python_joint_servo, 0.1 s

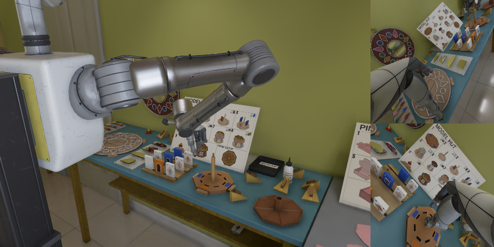R joints 83 60 -121 130 18 -64 111, 548 -197 148, 1 -11 -99, 99 10 -1, 17, tips 15 26 134, 17 71 135, 7 47 80, -11 43 71. L joints 99 101 -135 130 56 -13 30, 498 403 222, 0 0 -100, -82 58 -1, 104, tips 9 10 133, 25 -112 135, 6 -113 135, -11 -113 131. Torso joints 773. Base. Camera -396 -705 650, 81 48 -33, 50 -86 -3
right.servo_j([1.455, 1.052, -2.104, 2.273, 0.317, -1.110, 1.936])
right.gripper.move(0.017)
right.move_thumb(0.015, 0.026, 0.134)
right.move_index(0.017, 0.071, 0.135)
right.move_middle(0.007, 0.047, 0.080)
right.move_ring(-0.011, 0.043, 0.071)
left.servo_j([1.730, 1.755, -2.359, 2.261, 0.979, -0.235, 0.526])
left.gripper.move(0.104)
left.move_thumb(0.009, 0.010, 0.133)
left.move_index(0.025, -0.112, 0.135)
left.move_middle(0.006, -0.113, 0.135)
left.move_ring(-0.011, -0.113, 0.131)
torso.move(0.773)
base.move(0.000, 0.000, 0.000)

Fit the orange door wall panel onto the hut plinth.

right.servo_j([1.467, 1.064, -2.150, 2.242, 0.184, -0.910, 1.756])
right.gripper.move(0.011)
right.move_thumb(0.015, 0.031, 0.133)
right.move_index(0.017, 0.066, 0.135)
right.move_middle(0.007, 0.047, 0.079)
left.servo_j([1.736, 1.756, -2.361, 2.262, 0.987, -0.237, 0.520])
